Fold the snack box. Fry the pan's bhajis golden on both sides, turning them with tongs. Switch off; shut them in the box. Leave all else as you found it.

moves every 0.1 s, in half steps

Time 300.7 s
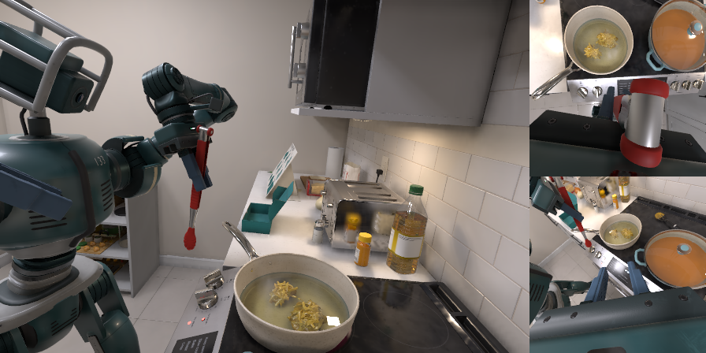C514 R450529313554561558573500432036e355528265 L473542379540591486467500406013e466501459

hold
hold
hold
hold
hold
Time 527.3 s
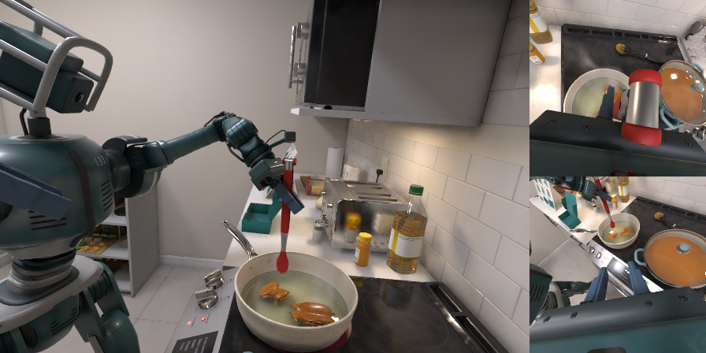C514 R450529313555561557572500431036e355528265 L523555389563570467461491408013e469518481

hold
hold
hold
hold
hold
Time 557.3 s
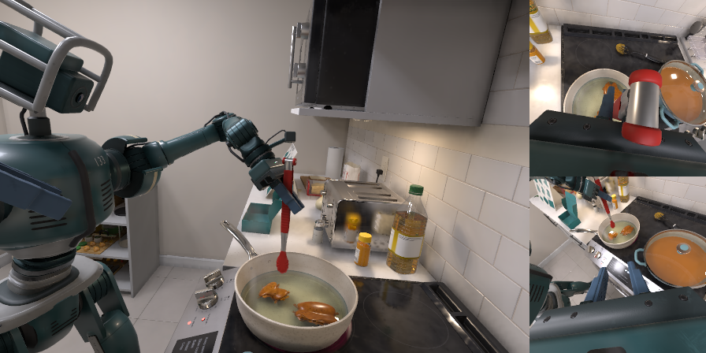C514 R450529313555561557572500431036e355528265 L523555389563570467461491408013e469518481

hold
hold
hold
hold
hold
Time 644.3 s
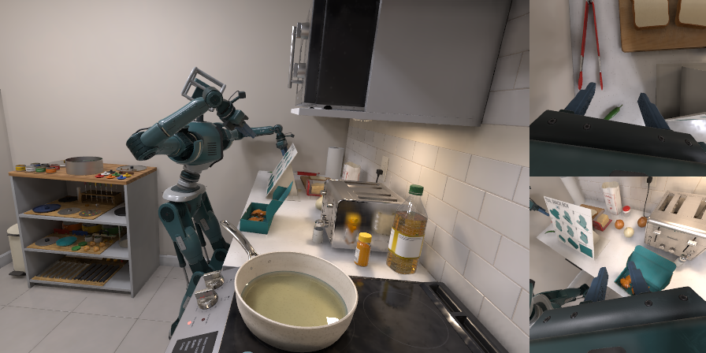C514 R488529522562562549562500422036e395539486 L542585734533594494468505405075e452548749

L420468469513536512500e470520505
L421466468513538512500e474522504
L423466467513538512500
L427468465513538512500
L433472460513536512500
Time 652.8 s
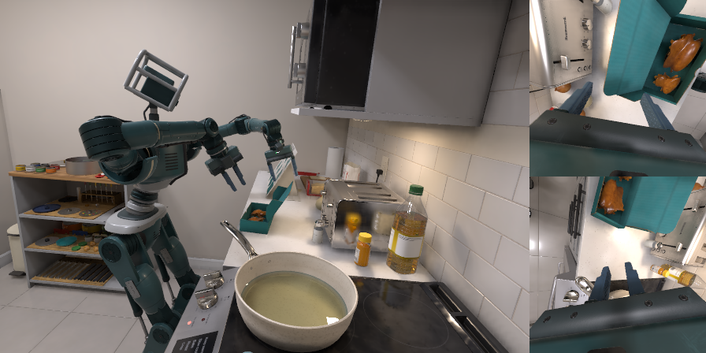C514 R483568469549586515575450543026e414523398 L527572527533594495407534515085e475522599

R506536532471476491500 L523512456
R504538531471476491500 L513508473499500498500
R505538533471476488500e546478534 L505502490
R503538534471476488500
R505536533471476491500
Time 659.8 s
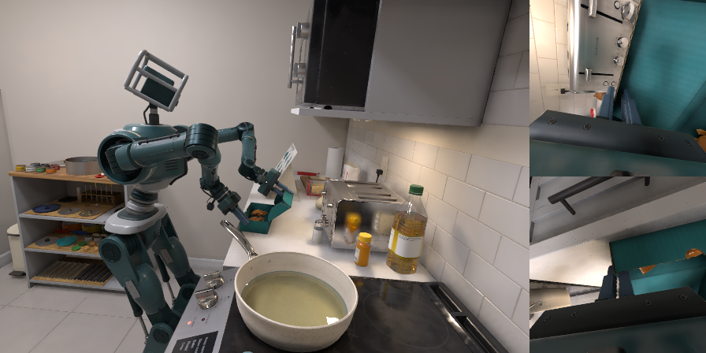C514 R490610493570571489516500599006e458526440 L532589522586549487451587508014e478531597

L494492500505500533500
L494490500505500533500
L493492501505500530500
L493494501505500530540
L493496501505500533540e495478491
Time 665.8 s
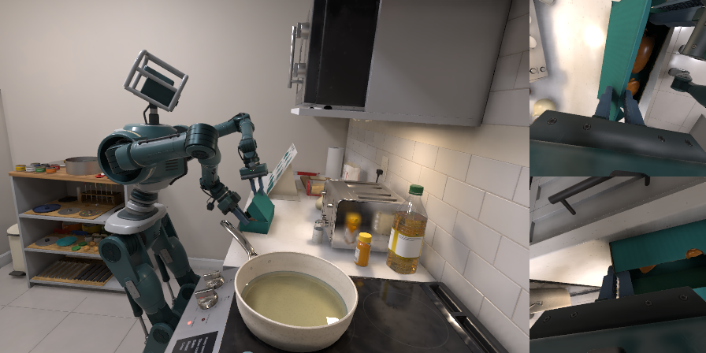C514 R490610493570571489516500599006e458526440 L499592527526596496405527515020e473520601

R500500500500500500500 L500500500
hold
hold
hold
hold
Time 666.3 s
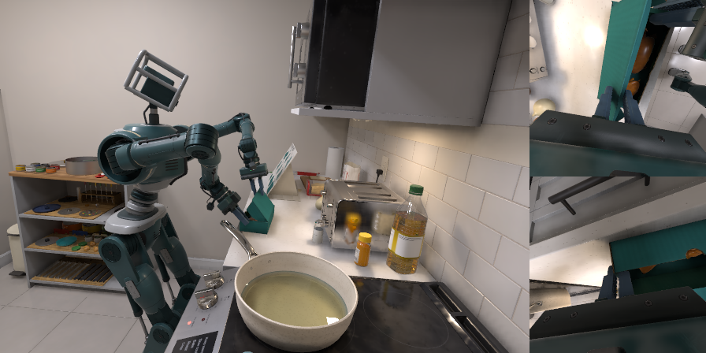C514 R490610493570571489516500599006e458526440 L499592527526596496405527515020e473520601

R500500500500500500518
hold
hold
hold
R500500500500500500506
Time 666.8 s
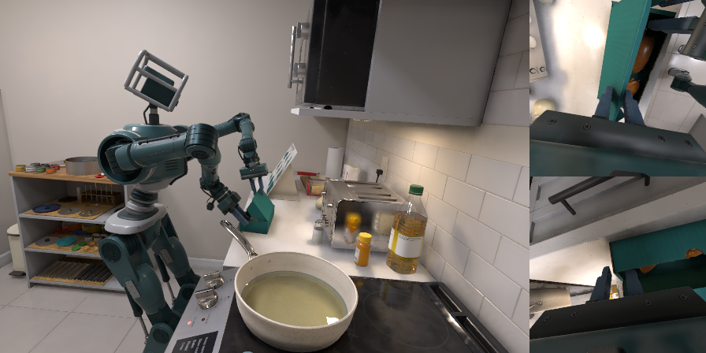C514 R490610493570571489516500599028e458526440 L499592527526596496405526515020e473520601

R485482498
R462456493500498503500
R457448472501498510500
R465458445502500517500
R475468426503502521500 L499506498499500493500
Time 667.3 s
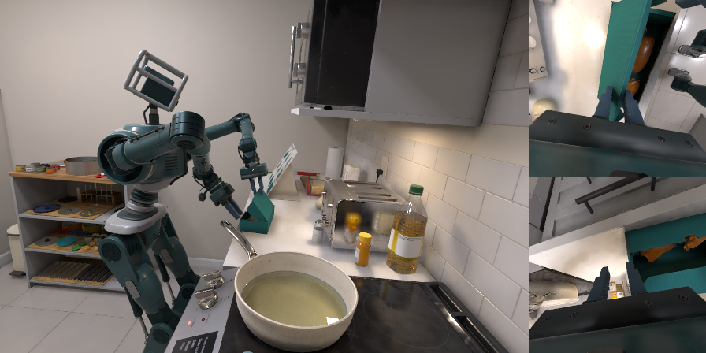C514 R482601485564577490515500599030e450518431 L499592527527596496405527515020e473520601

R478472421503500521500 L494512500498500486500
R484482442502500514500 L491516502496500480500
R493494474 L491518502497500479500
L494518502497500479500
L494518502497500479500
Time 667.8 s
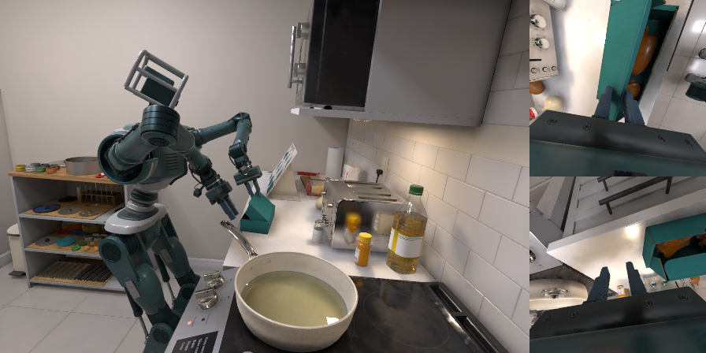C514 R479598476557582491515500599030e437515416 L497596527544590493411544514021e473519601

L494516502497500479500
R500500500 L493516501497500479500
L493518501497500484500
L493520501498500491500
L494520502499500493500
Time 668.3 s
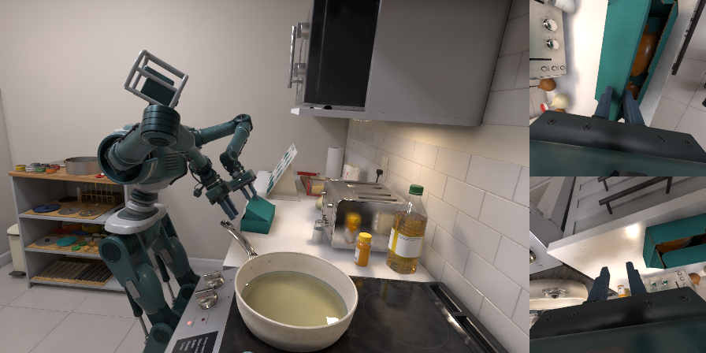C514 R479598476557582491515500599030e438515417 L495600527556582491419557513021e474521599

L496516501499500487500
L497512500498500489500e504504486
hold
hold
hold
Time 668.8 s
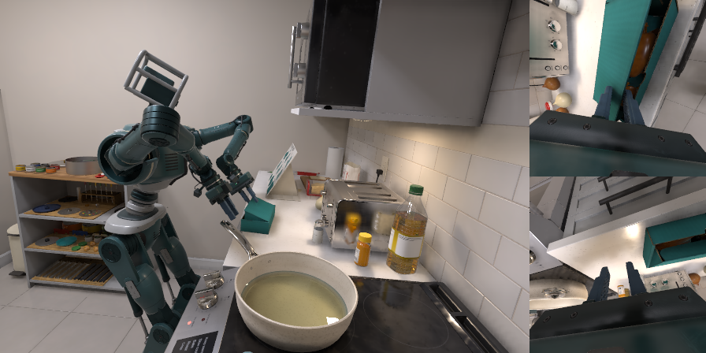C514 R479598476557582491515500599030e438515417 L495602527561579490422562512021e475522597

L497502503503500513509
L493504501504500526521
L490504501504500529500
L490502501503500524500
L491500502503500521500
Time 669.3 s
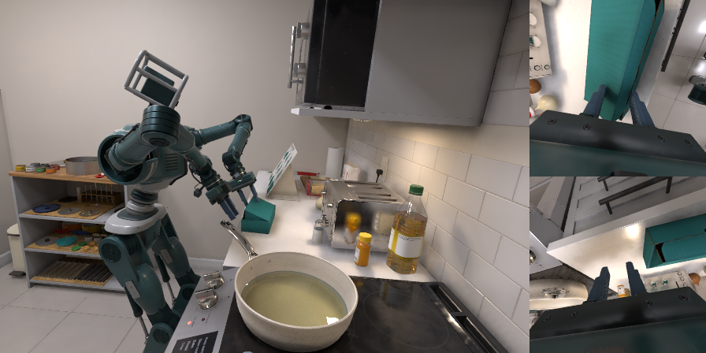C514 R479598476557582491515500599030e438515417 L492602528544589493412545514042e474521600

L490502501504500523508
L489504502507500529500
L489504502505500533500
L490502501503500521500
hold
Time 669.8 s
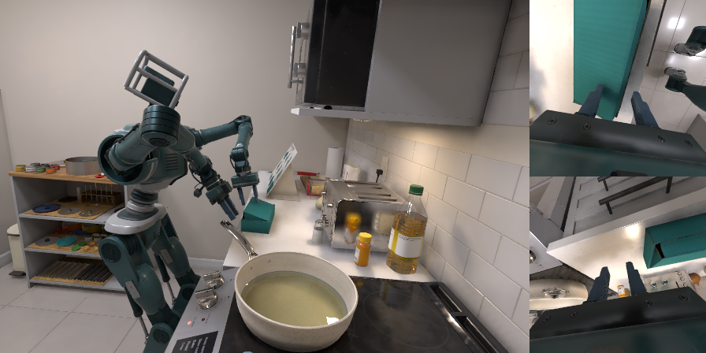C514 R479598476557582491515500599030e438515417 L490603528525597496404525515050e474523601

hold
L500502500
hold
hold
L493510501502500517505
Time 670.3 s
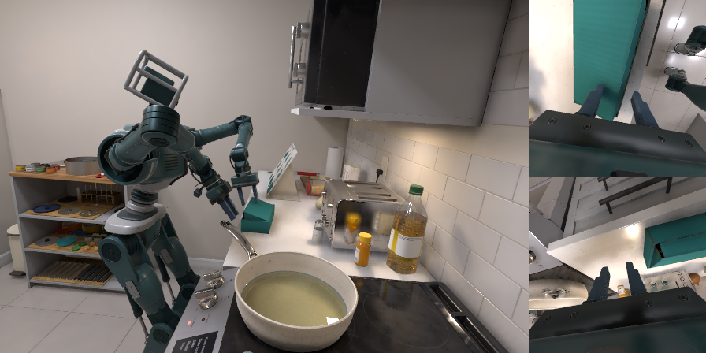C514 R479598476557582491515500599030e438515417 L490603528524597496404524515050e474523601

L487516503505500530500
L489518502504500526500e508516493
L494518500502500511500e505508493
L497518500500500506500e503508495
L498518501501500504500
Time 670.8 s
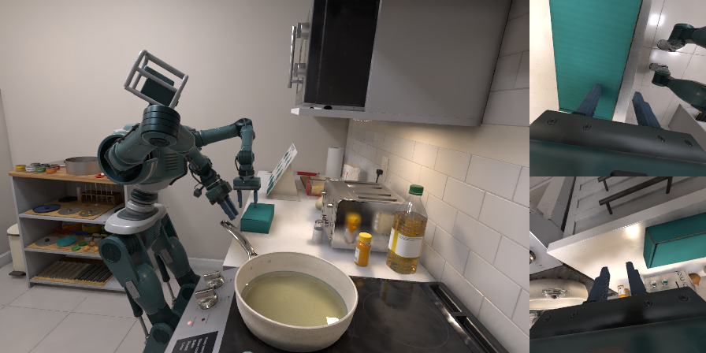C514 R479598476557582491515500599030e438515417 L488607528508600498402508516055e476526600

hold
hold
hold
R495482497501500504540e483480496 L498460501498500501535
R489464494501500510540 L498420507
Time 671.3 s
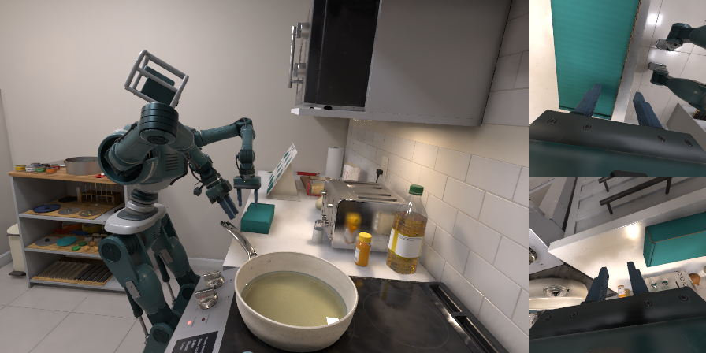C514 R479595475555583491516500599039e436514416 L488603529507600498401507516063e475526600

R485454495502500511540 L500406527500500500500
R485456495502500511537 L499420551
R488456495502500511500 L502434570
R488456495501500510500 L503444582
R486456493501500510500 L500450588
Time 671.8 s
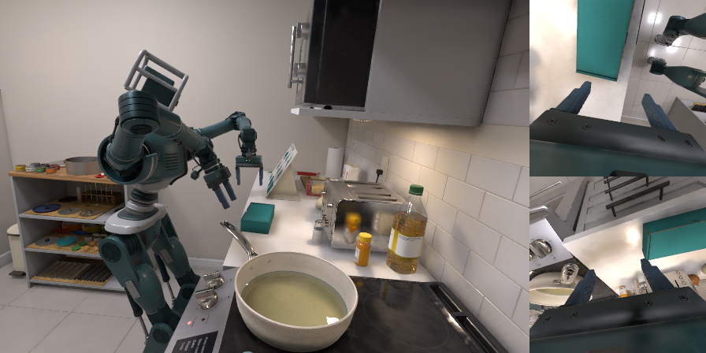C514 R475583474547588493515500599080e427508412 L488584545507600498401507516090e467519616

R486458493501500510500 L500454585e448496575
R490468495501500510500 L500464567e458496555
R493478495 L503476546
R497490497500500503500 L501488523
hold
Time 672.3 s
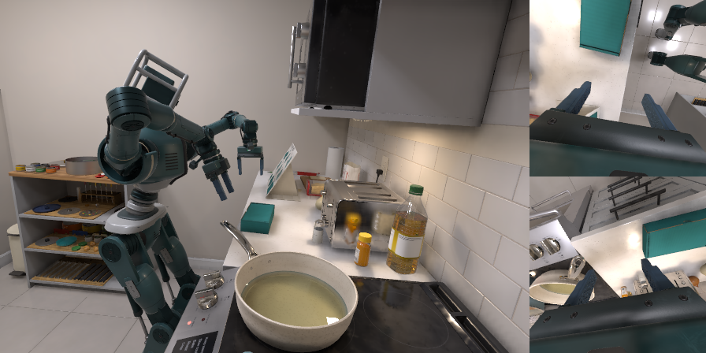C514 R473577473542591494515500599080e422506410 L488577558507600499401507516090e457519629

hold
hold
hold
hold
hold
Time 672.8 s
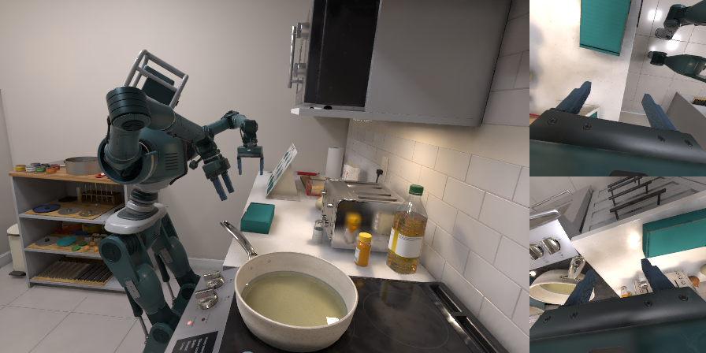C514 R473577473542591493515500599080e422506410 L488577558507600499401507516090e457519629

hold
hold
hold
hold
hold
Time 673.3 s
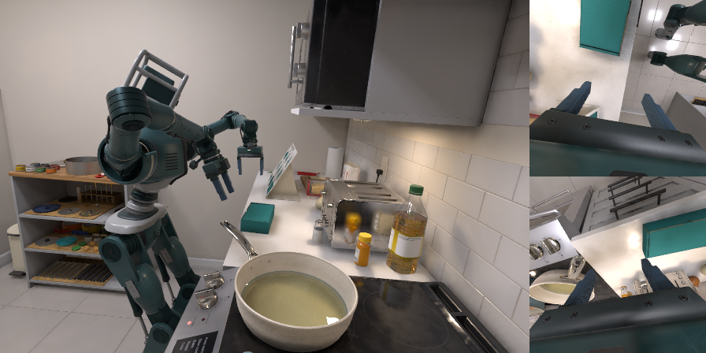C514 R473577473542591493515500599080e422506410 L488577558507600499401507516090e457519629

hold
hold
hold
hold
hold
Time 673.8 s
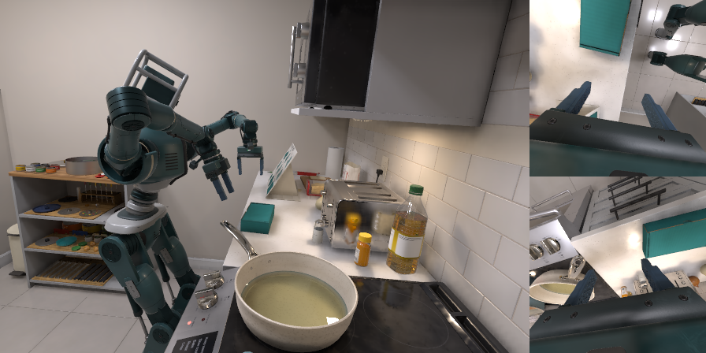C514 R473577473542591493515500599080e422506410 L488577558507600499401507516090e457519629

done
